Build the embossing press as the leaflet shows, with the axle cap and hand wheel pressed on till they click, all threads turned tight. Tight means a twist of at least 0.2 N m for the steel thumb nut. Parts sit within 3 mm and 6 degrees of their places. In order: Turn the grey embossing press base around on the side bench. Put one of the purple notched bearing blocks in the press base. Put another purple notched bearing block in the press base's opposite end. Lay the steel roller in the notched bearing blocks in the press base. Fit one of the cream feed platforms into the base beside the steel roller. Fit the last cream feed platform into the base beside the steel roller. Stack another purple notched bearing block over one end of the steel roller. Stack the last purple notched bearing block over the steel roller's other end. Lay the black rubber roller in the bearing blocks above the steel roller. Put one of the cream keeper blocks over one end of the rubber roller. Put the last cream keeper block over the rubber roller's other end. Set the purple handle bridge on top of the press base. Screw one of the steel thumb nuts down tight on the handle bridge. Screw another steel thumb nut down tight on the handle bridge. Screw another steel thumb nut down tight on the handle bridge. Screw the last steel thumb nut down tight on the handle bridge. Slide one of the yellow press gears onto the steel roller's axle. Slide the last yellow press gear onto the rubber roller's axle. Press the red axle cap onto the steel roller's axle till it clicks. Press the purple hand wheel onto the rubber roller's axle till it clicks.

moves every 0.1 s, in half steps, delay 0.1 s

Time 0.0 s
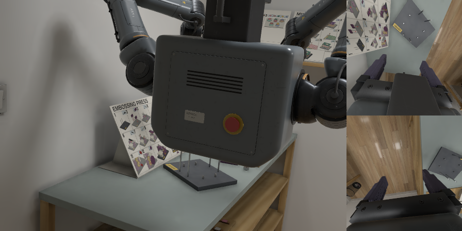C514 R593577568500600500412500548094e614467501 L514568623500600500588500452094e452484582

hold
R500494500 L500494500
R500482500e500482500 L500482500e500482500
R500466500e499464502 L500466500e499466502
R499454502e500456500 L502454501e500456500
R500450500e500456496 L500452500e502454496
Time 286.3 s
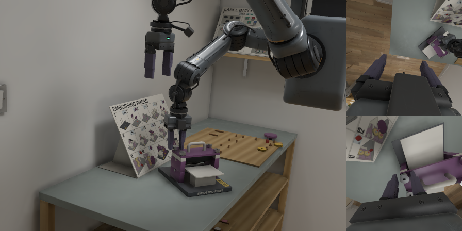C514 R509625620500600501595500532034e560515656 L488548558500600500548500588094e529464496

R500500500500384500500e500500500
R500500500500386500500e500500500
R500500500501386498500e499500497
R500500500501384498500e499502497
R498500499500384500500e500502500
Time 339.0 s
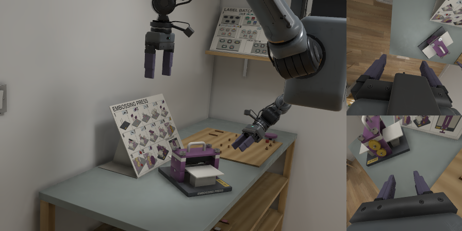C514 R580636674433565463466517592050e674533713 L488548558500600500548500588094e529464496

R565506615507506459500
R567506615509508460500
R567506615509508460500
R567504615509508460500
R565504615510508463500
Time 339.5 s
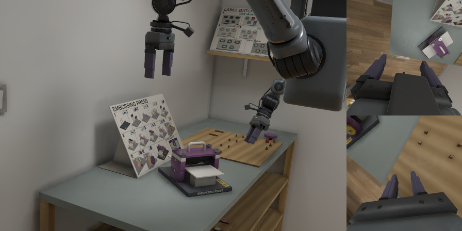C514 R597637702457585471478522595036e681526710 L488548558500600500548500588094e529464496

R567504615510508463500
R567504615513508462500
R564502616515510463500
R564502616515510463500
R566502617516508463500e442516522
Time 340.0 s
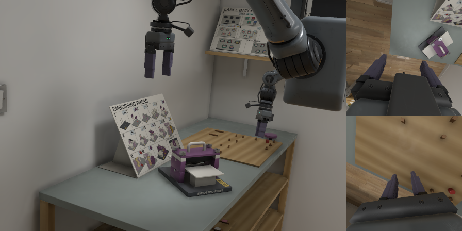C514 R618637736490598483495517598036e675528713 L488548558500600500548500588094e529464496

R565502615516508463500e435516519
R562500611516508465500e426520519
R556506600515508467500
R535520568512504479500
R513536530507500490500
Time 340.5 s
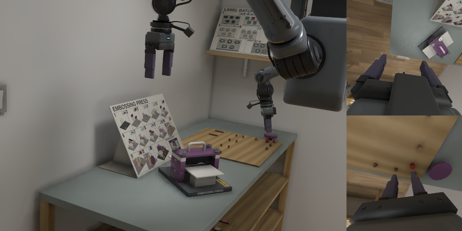C514 R635638763519598494507505600036e658533718 L488548558500600500548500588094e529464496

R504528511504500495500
R498510504
hold
hold
R498520499
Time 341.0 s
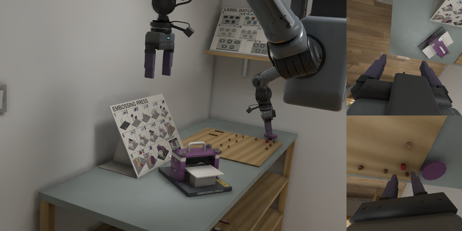C514 R639643770526597497509500600036e652536718 L488548558500600500548500588094e529464496

R497536501
R498540499
R500536500
R502528501
R500518500500498500464
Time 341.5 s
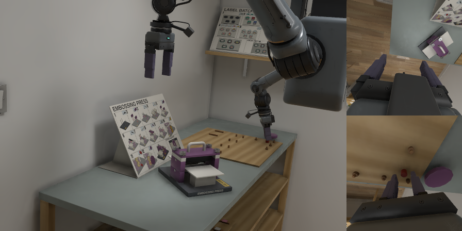C514 R639651770526597497509500600036e647541718 L488548558500600500548500588094e529464496

R499510502
hold
R500500500
hold
hold
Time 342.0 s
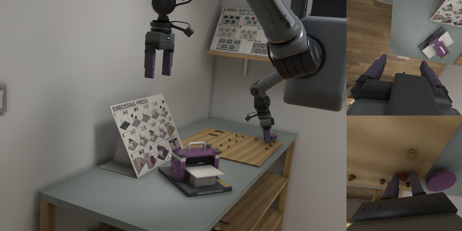C514 R639654770526597498508500600024e646543717 L488548558500600500548500588094e529464496

hold
hold
R498496499
R498480495499500502500
R493466486498500504500
R479472460494496513500
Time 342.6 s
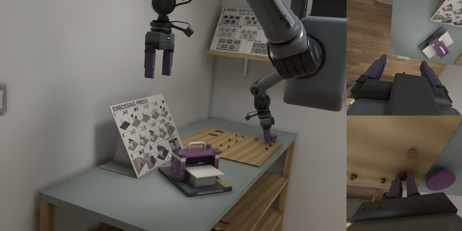C514 R638653769526597498508500600016e648541718 L488548558500600500548500588094e529464496

R459486429489494524500
R448496405485492528500
R441500392483490534500
R436500388484490537500
R438498389484490537500
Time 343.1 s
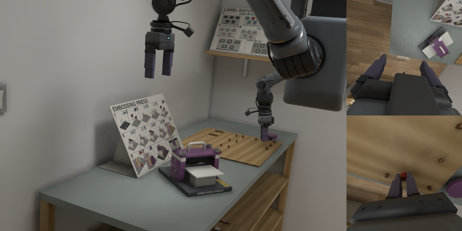C514 R627648750505599489500511599016e665533716 L488548558500600500548500588094e529464496

R438498389485490537500
R438498389485490537500
R439498387485490537500
R438496389487490538500
R438496389489492539500
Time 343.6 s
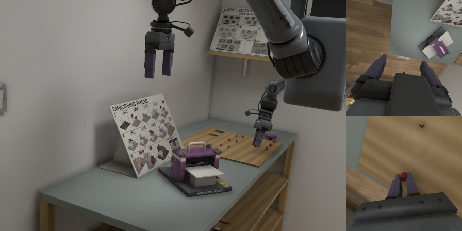C514 R609647719474593476485520597016e676529712 L488548558500600500548500588094e529464496

R438496389491492540500
R438494389491492540500
R440494390491494540500
R440494390493494541500
R442494389495494540500e465540509
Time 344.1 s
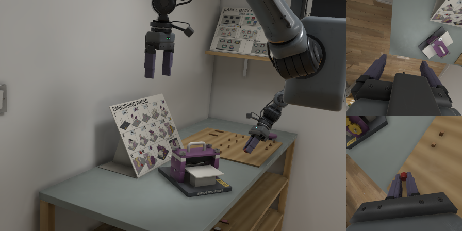C514 R594645693447578467471520594016e676531712 L488548558500600500548500588094e529464496

R442494391495496540500e455552508
R440492394495496540500e447564505
R444494390495496540500e444576499
R443492391497498540500
R446492395498500539500
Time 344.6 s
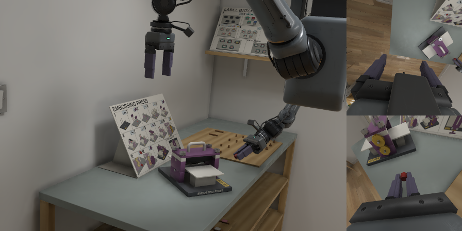C514 R575643660423550460460510591016e664546713 L488548558500600500548500588094e529464496

R448494405497500536500
R456500428497498525500
R461508454499498513500
R466514474499500506500
R469516482
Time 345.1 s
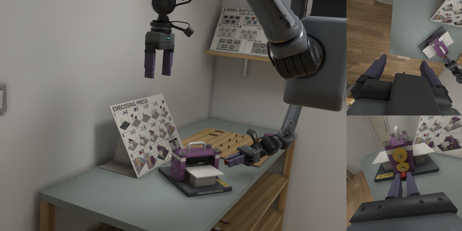C514 R562643638413526459457501590016e651567707 L488548558500600500548500588094e529464496

R481510489
hold
hold
hold
hold
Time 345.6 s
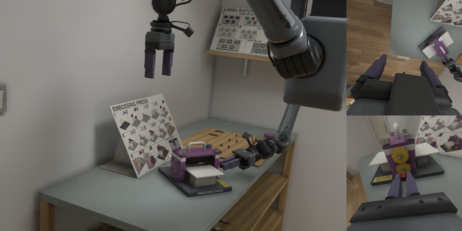C514 R557645635412526459458500591016e648571705 L488548558500600500548500588094e529464496

R499500502502498496500
R499498502502496496500
R494498499
R491500496
R490500493501500498500
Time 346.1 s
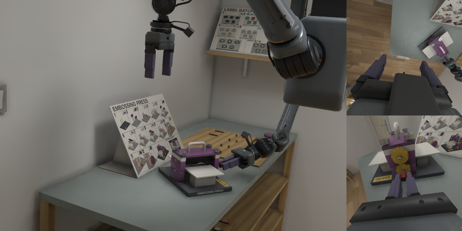C514 R557645635414527458456500590016e647570705 L488548558500600500548500588094e529464496

R492500494
R491500496
R491500496e486502498
R491500496
R489500495
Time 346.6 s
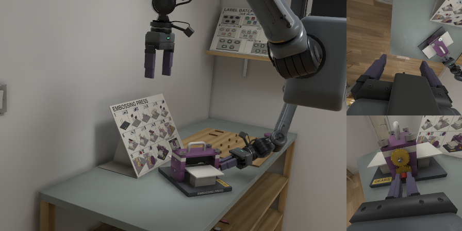C514 R554645634414528458456501590016e645571705 L488548558500600500548500588094e529464496

R491500496
R491500496
R491500496
R489500495
R487500494
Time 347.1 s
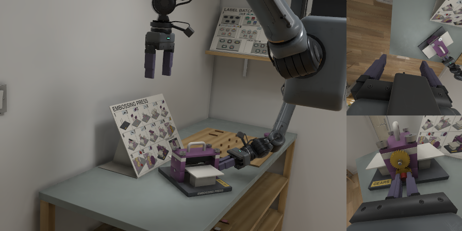C514 R552645633414528458456501590016e643571705 L488548558500600500548500588094e529464496

R484500493
R482500492
R476500489
R495500498
hold
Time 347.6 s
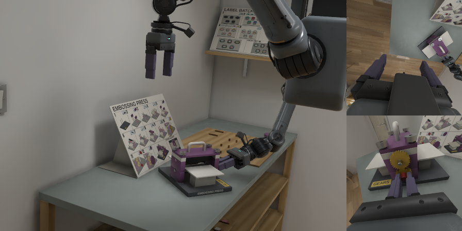C514 R552645633414528458456501590016e643572704 L489548559500600500548500588094e529464496

hold
hold
hold
hold
R500500500
R505500502
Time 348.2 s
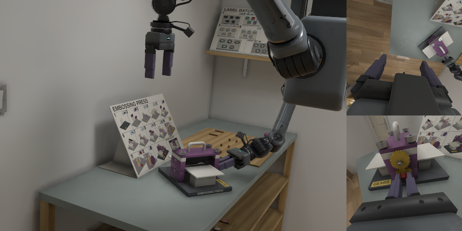C514 R552645633414528458456501590016e643572704 L488548558500600500548500588094e529464496

R507500503
R509500504
hold
hold
hold
R502500501
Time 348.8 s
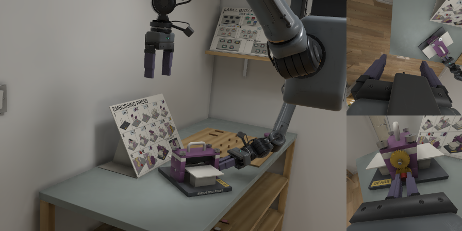C514 R552645633414528458456500590016e644571705 L488548558500600500548500588094e529464496

hold
hold
hold
R500500500
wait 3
R500500500500500500511
hold
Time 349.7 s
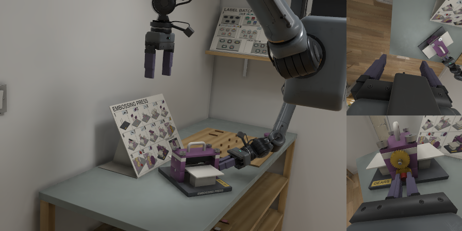C514 R552645633414528457456500590016e644571705 L488548558500600500548500588094e529464496

hold
hold
R507500503
R531496518498502499500
R553492539492508494500
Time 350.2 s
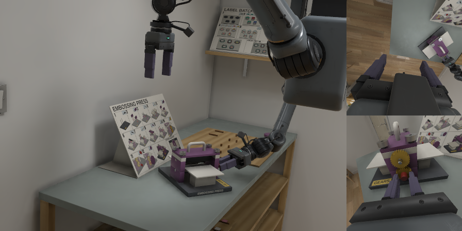C514 R553645633414528457456500590027e644571705 L488548558500600500548500588094e529464496

R557488563474520480500
R551488582456530465500
R550490595446538458500
R552490600442542454500
R554488601441542452500
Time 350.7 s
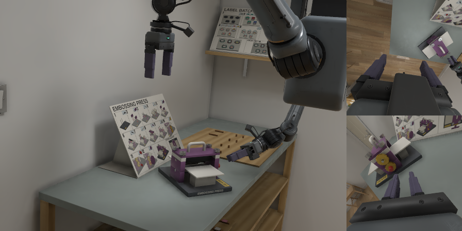C514 R569642654414539468486541590027e660558710 L488548558500600500548500588094e529464496

R553488602442542452500
R552490600442546454500
R553494598441550456540
R554496601444554459540
R555498603447558461540
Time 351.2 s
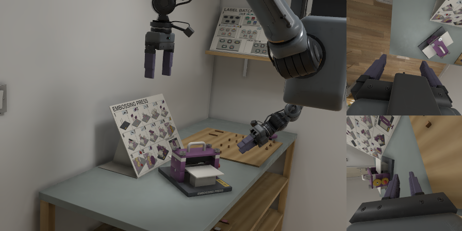C514 R584639682423559477544576547027e676536712 L488548558500600500548500588094e529464496

R555500603449560462540
R553502602453564464540
R553502602454566466540
R555502601455568469530e525476489
R557500602458572470500
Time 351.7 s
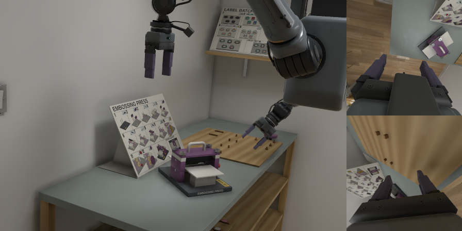C514 R600639710435575488575561474067e684523709 L488548558500600500548500588094e529464496

R555500603462574472500
R555502603465576476500
R555500603466578478500
R557500602470580480500
R555498603471580481500
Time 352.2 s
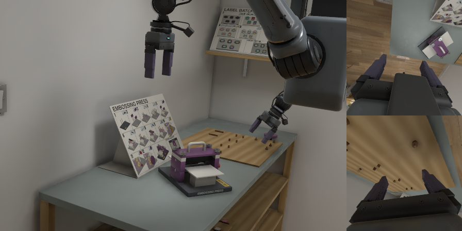C514 R616639739450587502541525413092e687519706 L488548558500600500548500588094e529464496

R555498601474582484500
R555496603481584489500
R555494603484586491500
R555492603488586492500
R557492602490586493500
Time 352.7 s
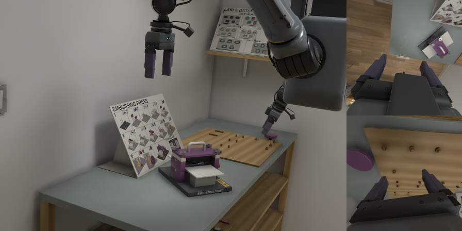C514 R631638767467593516466504406092e685521708 L488548558500600500548500588094e529464496

R556494600490584493500
R552494594489580495500
R545500580489570495500
R530520551494544495500
R512534523499520497500
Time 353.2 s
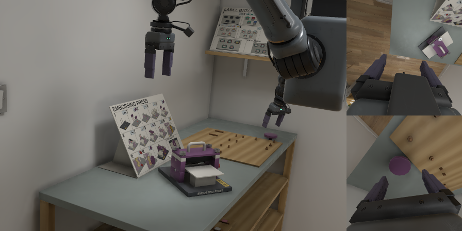C514 R646637792487596523412499453092e674530713 L488548558500600500548500588094e529464496

R504528506501508498500
hold
hold
hold
R500518500
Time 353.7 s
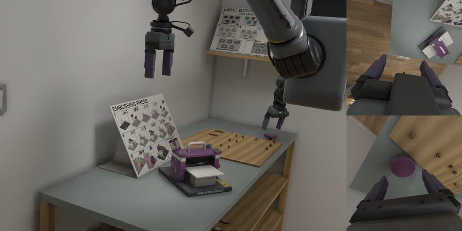C514 R647641793489597523409500458092e670534714 L488548558500600500548500588094e529464496

R502538501e478518505
R501544498
R499536502
R503530499
R501522498500500500460
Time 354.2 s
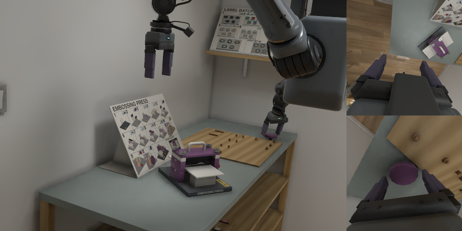C514 R647651793489597523409500458092e665539715 L488548558500600500548500588094e529464496

R500512500500500500460
R500504500500500500460
R500500500500500500460
R500500500500500500460
R500500500500500500490
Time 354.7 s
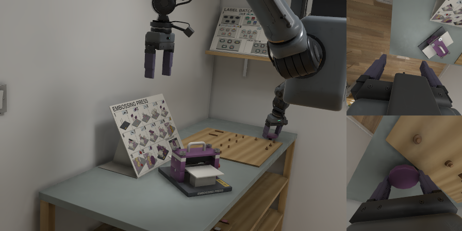C514 R647653793489597523409500458072e663541715 L488548558500600500548500588094e529464496

R500496500500500500490
R497478497500496500490
R494462489502490501500
R483466468505470502500
R467480441507448503500
R455490419508430506500
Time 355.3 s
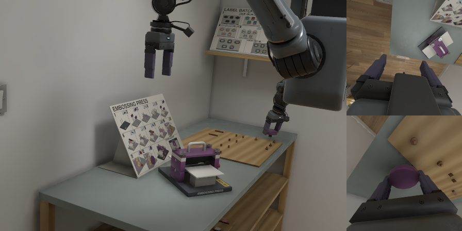C514 R645647790486596524415501448072e670534714 L488548558500600500548500588094e529464496

R448492405510420507500
R448492400512416508500
R447492398512414508500
R446492399514414508500
R446492399516414509500
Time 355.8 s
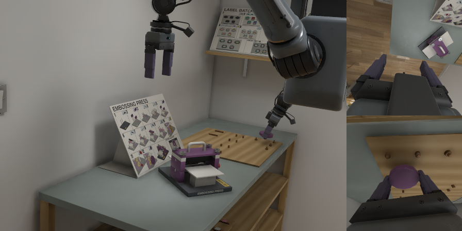C514 R633645767468593517465505406072e682524709 L488548558500600500548500588094e529464496

R447492398521416512500
R449492398526418516500
R449492398529420519500e511492494
R448490400532422521500e509498495
R447488402535424524500e505504498
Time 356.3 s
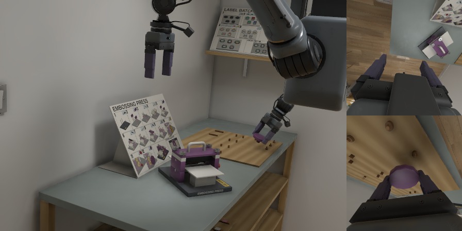C514 R616642737448586501547529417072e686520707 L488548558500600500548500588094e529464496

R450490401537426525500
R448490400541428527500
R449490398542430530500
R450488401545432531500
R450488401548436535500
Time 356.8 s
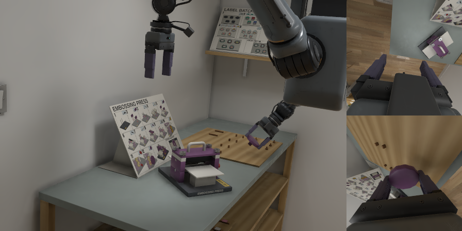C514 R603640712434575490574562473072e685522708 L488548558500600500548500588094e529464496

R450488401549438537500
R451488399551440538500
R448488400555444540500
R448488400556448541500
R450488401559454544500
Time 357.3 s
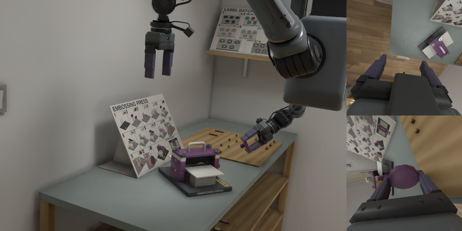C514 R589636684422558478544577547072e679531711 L488548558500600500548500588094e529464496

R452486402560458547500
R453488400560458547500
R452488402560458547500e449570497
R454488407557460545500e445564495
R457488415552464541500
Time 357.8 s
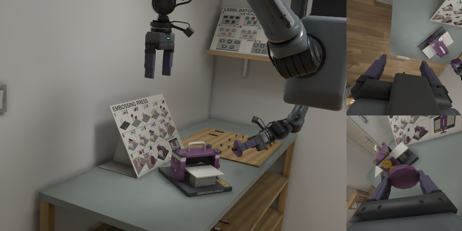C514 R573633654412536468481536592072e667550711 L488548558500600500548500588094e529464496

R462498433537474530500
R466506454520484518500
R467512472509492509500
R469516482
R480510491
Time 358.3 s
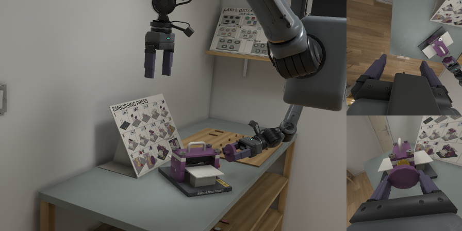C514 R562633638413526459457500590072e656562709 L488548558500600500548500588094e529464496

R495504498
hold
hold
hold
R500500500
R498500499
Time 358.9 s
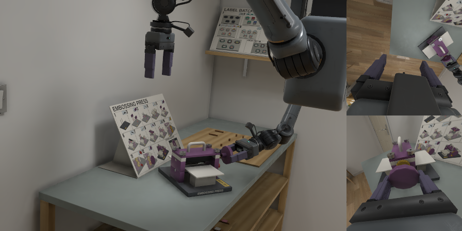C514 R560634637413526459457500590072e654564708 L488548558500600500548500588094e529464496

R495500498
R491500496
R491500496
R491500496
R491500496
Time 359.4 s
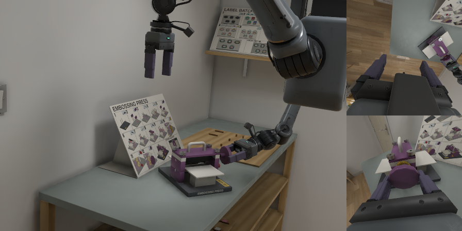C514 R558634636413526459457500590072e653565708 L488548558500600500548500588094e529464496

R491500496
R491500496
R491500496
R489500495
R489500495
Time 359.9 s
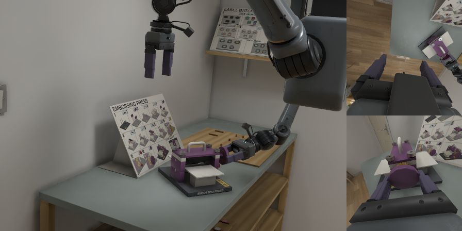C514 R556635635413526459457500590072e651566707 L488548558500600500548500588094e529464496

R491500496
R489500495
R485500493501500498500
R482500492
R478500490
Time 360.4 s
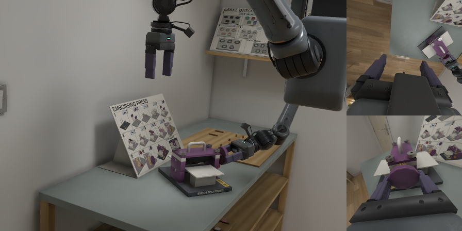C514 R555635634413526459457500590072e650567707 L489548559500600500548500588094e529464496

R473498488
R495498498
hold
hold
hold
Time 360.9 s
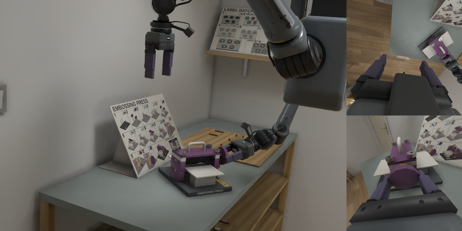C514 R555635634413527459457500590072e650566707 L488548558500600500548500588094e529464496

hold
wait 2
R489500495
R484500493
R481500489
R477498488
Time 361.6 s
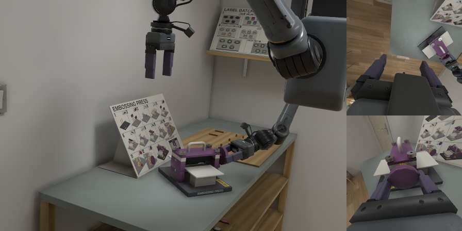C514 R555635634413527459457500590072e650567707 L489548559500600500548500588094e529464496

R473498486
R470498484
R493500497
hold
hold
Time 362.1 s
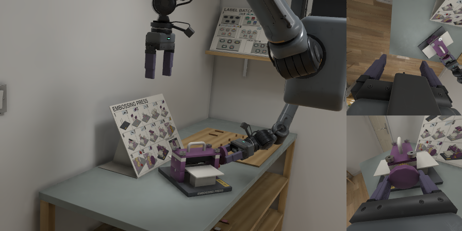C514 R555635634413527459457500590072e650567707 L488548558500600500548500588094e529464496

hold
hold
hold
R498500499
R504500502
R507500503
